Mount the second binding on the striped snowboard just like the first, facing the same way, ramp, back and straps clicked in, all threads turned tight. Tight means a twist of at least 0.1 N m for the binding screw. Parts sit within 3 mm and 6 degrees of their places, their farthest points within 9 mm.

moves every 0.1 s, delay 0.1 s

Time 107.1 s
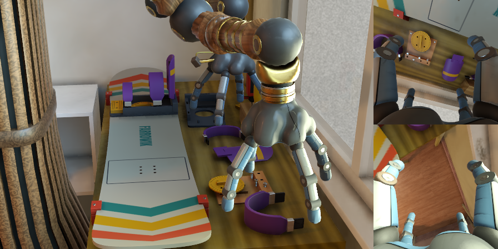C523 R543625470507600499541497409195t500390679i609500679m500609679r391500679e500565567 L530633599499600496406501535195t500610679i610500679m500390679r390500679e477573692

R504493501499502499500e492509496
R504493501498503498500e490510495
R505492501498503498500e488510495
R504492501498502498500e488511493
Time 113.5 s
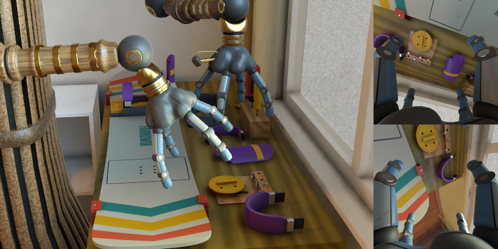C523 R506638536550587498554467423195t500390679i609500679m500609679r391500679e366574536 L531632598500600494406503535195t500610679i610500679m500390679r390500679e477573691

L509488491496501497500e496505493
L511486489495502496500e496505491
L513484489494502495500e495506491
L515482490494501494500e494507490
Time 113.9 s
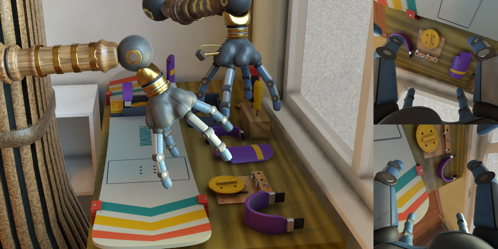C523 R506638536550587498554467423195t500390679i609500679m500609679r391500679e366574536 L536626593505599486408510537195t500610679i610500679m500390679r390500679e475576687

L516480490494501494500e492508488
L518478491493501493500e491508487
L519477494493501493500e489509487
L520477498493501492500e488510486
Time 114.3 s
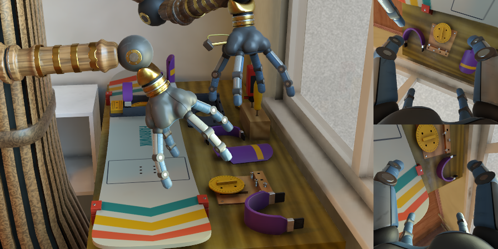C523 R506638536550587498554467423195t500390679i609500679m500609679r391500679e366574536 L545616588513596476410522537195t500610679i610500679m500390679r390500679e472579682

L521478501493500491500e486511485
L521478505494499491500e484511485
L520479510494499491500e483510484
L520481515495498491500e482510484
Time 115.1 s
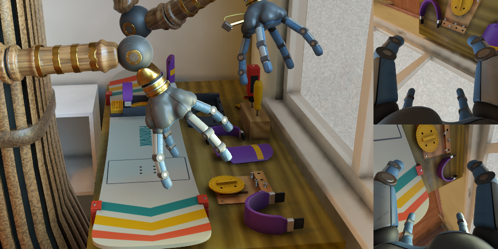C523 R506638536550587498554467423195t500390679i609500679m500609679r391500679e366574536 L564601600537585463417548528195t500610679i610500679m500390679r390500679e456588669

L509498542501495493500e476509486
L505502546502495493500e475508487
L500506549504494494500e474507488
L496508552506494495500e474506489
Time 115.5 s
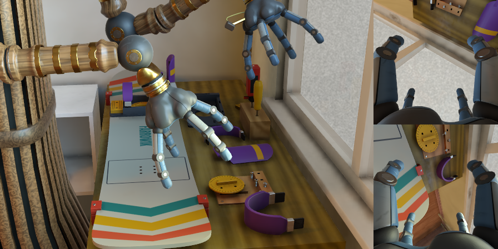C523 R506638536550587498554467423195t500390679i609500679m500609679r391500679e366574536 L568602624549582469421556523195t500610679i610500679m500390679r390500679e445591664

L492511554506494496500e475505490
L488514555507494498500e475505491
L484516556508494499500
L480516556509495499500
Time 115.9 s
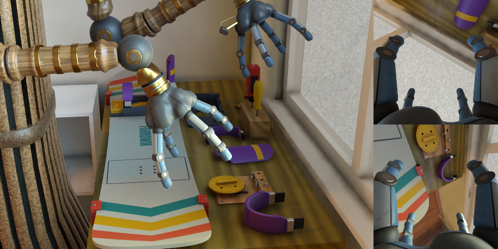C523 R506638536550587498554467423195t500390679i609500679m500609679r391500679e366574536 L565608646553582480421557523195t500610679i610500679m500390679r390500679e433593661

L477516556509495500500
L474516554509495501500
L472515551510495502500e477501497
L471514548510496503500e478500500
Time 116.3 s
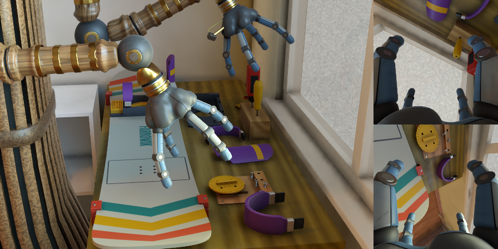C523 R506638536550587498554467423195t500390679i609500679m500609679r391500679e366574536 L554615673554584496419553525195t500610679i610500679m500390679r390500679e423594658

L468514549510496503500e477500499
L469512544509496503500e480500498
L471509538508497503500e483499499
L474507533507498503500e485499499
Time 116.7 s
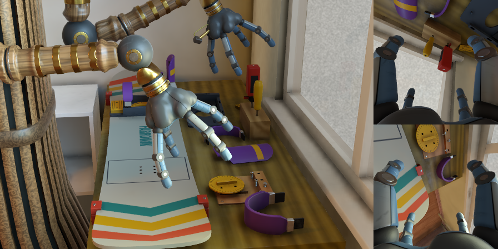C523 R506638536550587498554467423195t500390679i609500679m500609679r391500679e366574536 L543620692551586508416547528195t500610679i610500679m500390679r390500679e413594658

L476506528507498503500e487499499
L479504524506498503500e489499500
L483503520505498503500
L486502515
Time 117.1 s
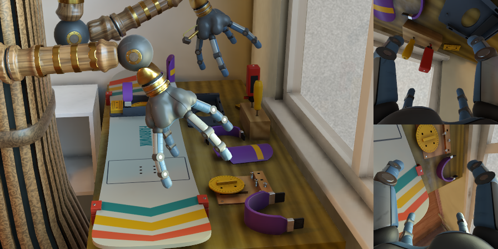C523 R506638536550587498554467423195t500390679i609500679m500609679r391500679e366574536 L534623704547587517414541530195t500610679i610500679m500390679r390500679e408593658

L490501509502499501500
L495500505
hold
hold
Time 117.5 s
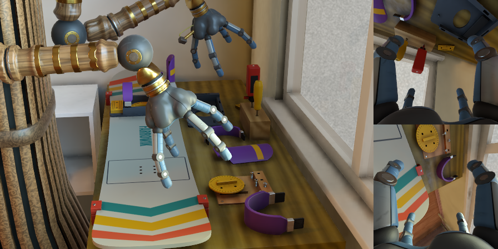C523 R506638536550587498554467423195t500390679i609500679m500609679r391500679e366574536 L532623707546587519413540530195t500610679i610500679m500390679r390500679e407593658

hold
hold
L499499499
hold
L498499499
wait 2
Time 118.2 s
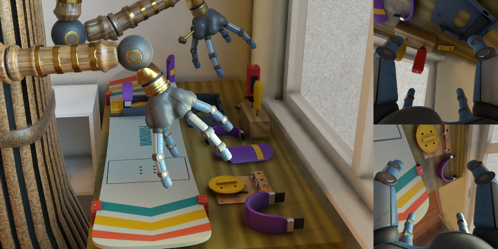C523 R506638536550587498554467423195t500390679i609500679m500609679r391500679e366574536 L532623706546587519413540530195t500610679i610500679m500390679r390500679e407593658

hold
Li503500499r497500499
Li514500494r486500494
Li519500491r481500491
Li523500487r476500487
Li519500487r482500489
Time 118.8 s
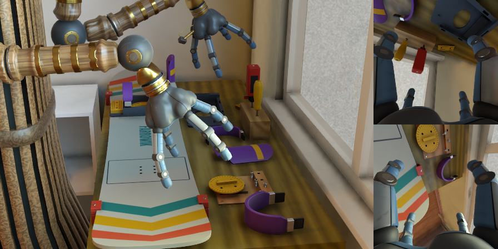C523 R506638536550587498554467423195t500390679i609500679m500609679r391500679e366574536 L532623706546587519413540530195t500610679i632500668m500390679r367500668e407593658

Li515500490r484500488
Li509500493r490500491
Li506500495r493500494
Rt500501500i499500500m500499500r501500500 Lt500499500m500501500
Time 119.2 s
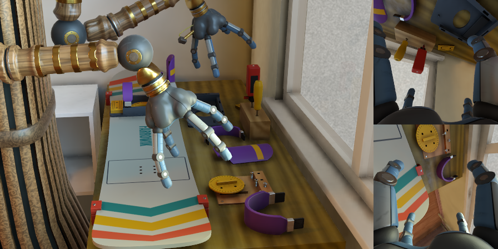C523 R506638536550587498554467423195t500390679i609500679m500609679r391500679e366574536 L532623706546587519413540530195t500610679i642500661m500390679r355500658e407593658

Rt500507500i494500500m500494500r506500500 L504499502500500501500t500493500m500507500
Rt500512500i488500500m500488500r512500500 L510499505499499502500t500488500m500512500
Rt500511500i489500500m500489500r511500500 L520499509498498503500t500489500m500511500
Rt500508500i489500500m500489500r511500500 L529499513496497504500t500492500m500511500
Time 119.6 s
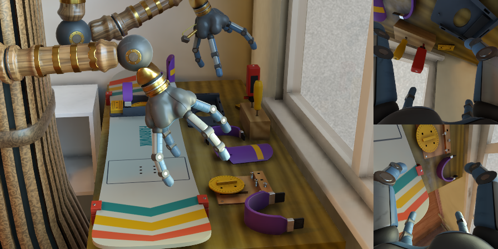C523 R505638536550587498554467423174t500403679i597500679m500597679r403500679e366574536 L538623709543589518411537527174t500597679i641500662m500403679r354500657e414594660

Rt500505500i489500500m500489500r511500500 L533499517495496506500t500494500m500511500
Rt500505500i489500500m500489500r511500500 L533499522494494508500t500495500m500510500
Rt500506500i489500500m500489500r511500500 L524498525493493509500t500494500m500504500
Rt500507500i496500500m500496500r504500500 L512497527493493510500t500495500
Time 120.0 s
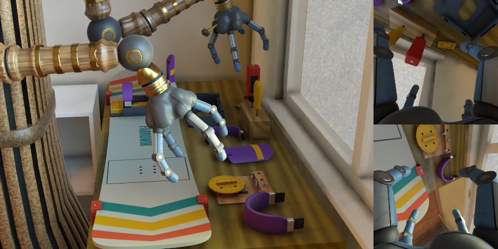C523 R506638536550587498554467423156t500409679i585500679m500585679r415500679e366574536 L551624717531594513406529517158t500591679i641500662m500413679r354500657e440592667

Rt500508500i496500500m500496500r504500500 L497502527493493510500t500493501i503500497m500517500r503500503
Rt500508500i496500500m500496500r504500500 L484508524494493510500t500502500i505500496m500502500r501500500
Rt500502500i491500500m500491500r509500500 L476516519495494509500t500500499m500501500
Rt500497500i500500499m500500499r500500499 L472524514496495507500t500500499i503500497m500493500r499500499
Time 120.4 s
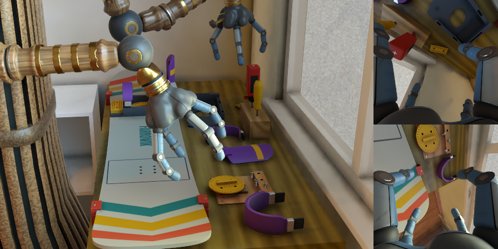C523 R506638537550587498554467423141t500417679i578500679m500578679r422500679e366574536 L544629729514599506401514504151t500588679i643500660m500417679r358500661e450589672

Rt500502500i500500499m500500499r500500499 L470531508497496506500i504500496r497500497
R499500499t500511499i487500499m500487499r513500499 L468537505498497505500t500499500r497500497
Rt500502499i500500501m500500501r500500501 L467540503498497504500r495500496
Rt500501500i502500501m500502501r498500501 L467540502498497504500
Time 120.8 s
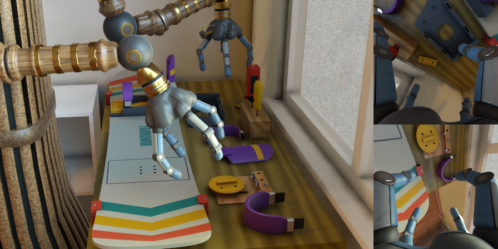C523 R505638536550587498554467423129t500423679i572500679m500572679r428500679e366574536 L532644731507600503400507500152t500586679i642500661m500415679r359500662e443591671

Rt500497500i507500500m500507500r493500500 L469539502498497504500r495500496
L472538502499497503500r497500497
L478534501499498503500
Ri501500500m500501500r499500500 L484529500
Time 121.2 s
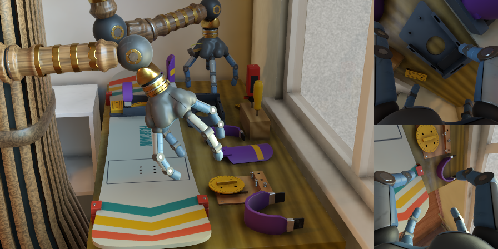C523 R505638536550587498554467423139t500420679i579500679m500579679r421500679e366574536 L520661733501600500400501496152t500586679i642500661m500415679r354500658e436592669

L491520500500499501500
L495513500
L498506500
L499502499
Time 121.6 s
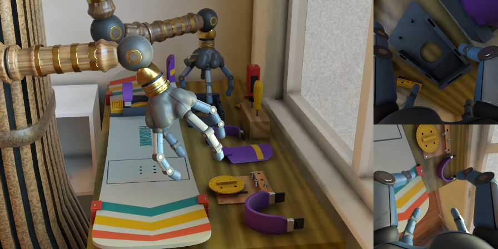C523 R506638536550587498554467423139t500420679i579500679m500579679r421500679e366574536 L517668733500600500400500495152t500586679i642500661m500415679r354500657e435593669

hold
L499499499
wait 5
L498503499
L497508499
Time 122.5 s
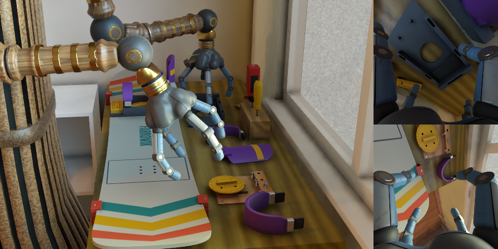C523 R506638536550587498554467423139t500420679i579500679m500579679r421500679e366574536 L517668733500600500400500495152t500586679i642500661m500415679r354500657e435593669

L497513499
L497515500
L497515499
L499514499
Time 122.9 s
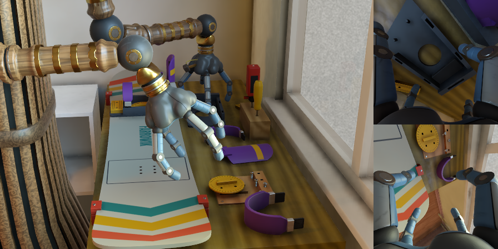C523 R506638536550587498554467423139t500420679i579500679m500579679r421500679e366574536 L516676733500600500400500495152t500586679i642500661m500415679r354500657e435593669

L499511499
L499507500
hold
hold
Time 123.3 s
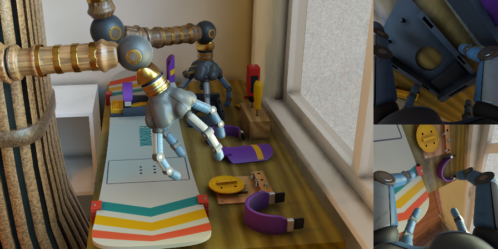C523 R506638536550587498554467423139t500420679i579500679m500579679r421500679e366574536 L516679733500600500400500495152t500586679i642500661m500415679r354500657e435593669

Lt500497500i504500496m500501499
Lt500496500i503500497m500503500r501500501
Lt500489500i501500499m500514500r505500505
Lt500499500i504500496m500503500r500500501
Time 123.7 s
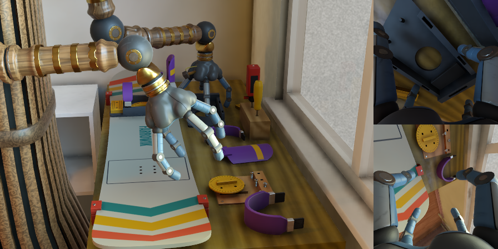C523 R506638536550587498554467423139t500420679i579500679m500579679r421500679e366574536 L516679733500600500400500495138t500579679i641500662m500422679r356500659e435593669

Lt500494500i502500498m500510500r504500504
Lt500491500i498500502m500513499r506500505
Lt500487500i495500504m500518499r509500507
Lt500482499i494500504m500526497r508500506
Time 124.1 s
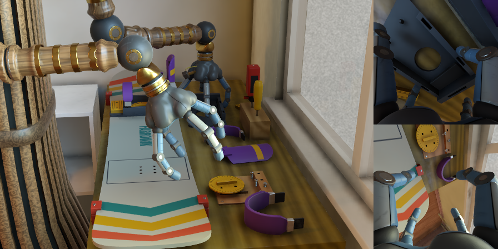C523 R506638536550587498554467423139t500420679i579500679m500579679r421500679e366574536 L516679733500600500400500495135t500578679i637500666m500424679r363500665e435593669

Lt500481499i494500504m500527497r508500506
Lt500480498i493500505m500530496r508500505
Lt500475497i492500505m500534495r508500505
Li492500505r507500504
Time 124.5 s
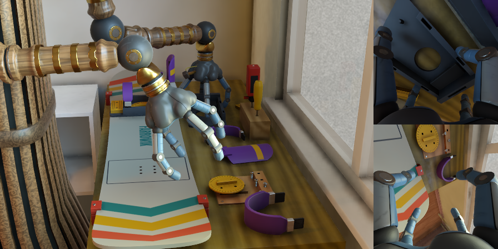C523 R506638536550587498554467423139t500420679i579500679m500579679r421500679e366574536 L516679733500600500400500495133t500577679i628500672m500424679r372500671e435593669

Lt500476497i496500502r507500504
Li496500502r507500504
hold
Li496500502r504500502
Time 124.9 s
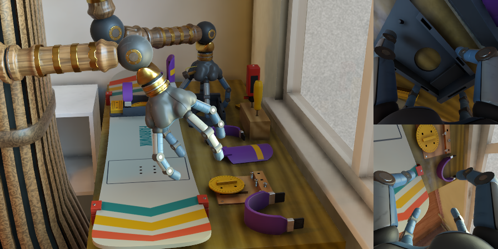C523 R506638536550587498554467423139t500420679i579500679m500579679r421500679e366574536 L516679733500600500400500495133t500577679i623500674m500424679r379500675e435593669

Li496500502
hold
Li497500501r502500501
R499500498t500503500i497500500m500497500r503500500
R499500497498497500500t500509500i492500500m500492500r508500500 L500497499i497500501
R499500497496493500500t500512500i488500500m500488500r512500500 L501493499
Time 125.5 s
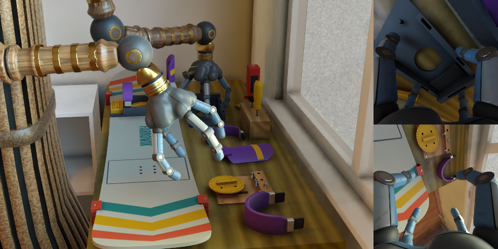C523 R505638536550587498554466423136t500422679i578500679m500578679r422500679e366574535 L516679733500600500400500495133t500577679i618500676m500424679r382500677e435593669

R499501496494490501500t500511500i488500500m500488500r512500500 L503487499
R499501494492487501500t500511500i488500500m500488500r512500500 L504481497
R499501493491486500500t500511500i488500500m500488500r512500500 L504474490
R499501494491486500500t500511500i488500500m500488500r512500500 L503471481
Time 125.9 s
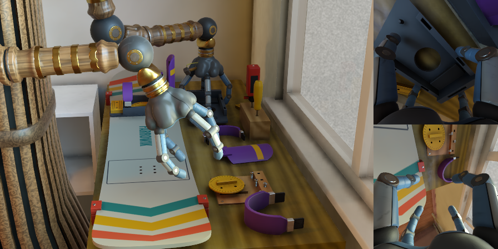C523 R505639534549587497569459440103t500439679i562500679m500562679r438500679e367574529 L518671731500600501400500495133t500577679i617500677m500424679r382500677e435593668

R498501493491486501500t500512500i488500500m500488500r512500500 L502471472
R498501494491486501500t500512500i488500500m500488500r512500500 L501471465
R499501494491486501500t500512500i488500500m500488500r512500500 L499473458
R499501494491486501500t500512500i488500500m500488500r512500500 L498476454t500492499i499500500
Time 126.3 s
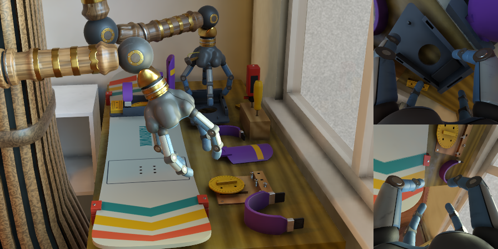C523 R505639532548587495579454460077t500452679i549500679m500549679r451500679e368573521 L518660719500600501400501495084t500556677i617500677m500452675r382500677e427594664

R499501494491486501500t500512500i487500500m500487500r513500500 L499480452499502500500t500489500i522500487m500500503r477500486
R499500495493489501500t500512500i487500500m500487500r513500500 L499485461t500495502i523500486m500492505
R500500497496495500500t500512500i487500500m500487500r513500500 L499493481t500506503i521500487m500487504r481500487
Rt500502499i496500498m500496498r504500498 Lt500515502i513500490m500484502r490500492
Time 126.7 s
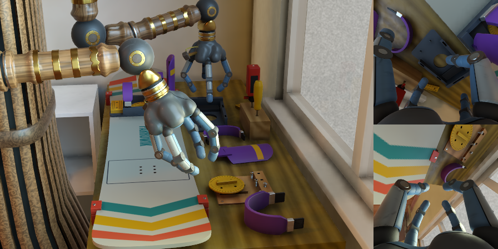C523 R505640529547588494586452481047t500468679i534500679m500534679r466500679e369573516 L517652701501600501400501496076t500548678i635500666m500452678r363500665e421594661

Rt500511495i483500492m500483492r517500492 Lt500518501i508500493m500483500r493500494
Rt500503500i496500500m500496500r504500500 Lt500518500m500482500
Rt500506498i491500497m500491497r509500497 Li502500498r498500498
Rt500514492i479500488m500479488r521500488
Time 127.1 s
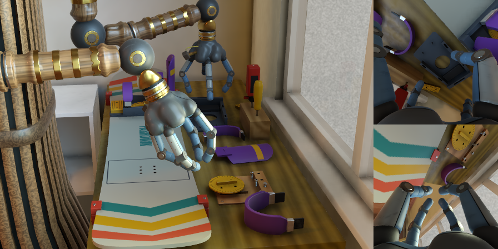C523 R505640529548588494586452481028t500476677i523500676m500523676r477500676e369573516 L517652701500600500400500496118t500570679i645500658m500432679r355500659e421594662

Rt500499502i502500502m500502502r498500502 Lt500501500m500498500
Rt500503499i495500498m500495498r505500498 L499501504t500505500m500495500r497500497
Rt500490506i514500508m500513508r486500508 L499504510t500506500m500493500
Rt500495503i509500505r491500505 L500509518m500494500
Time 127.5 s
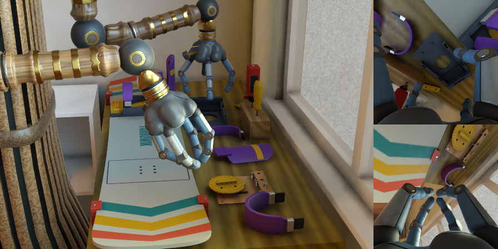C523 R505640529548588494586452481017t500480676i517500674m500517674r483500674e369573516 L517653703500600500400500496133t500577679i646500657m500424679r357500660e422594662

L500513525
L500518530
L500522532
L500521528
